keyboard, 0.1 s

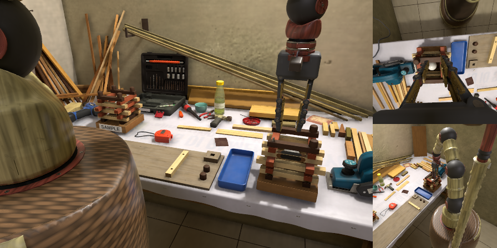R 260 279 636, -1 100 0, -92 -1 39, 34. Base. Camera 503, -1 40 92, 100 3 0

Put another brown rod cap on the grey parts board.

> d15 f2 s5
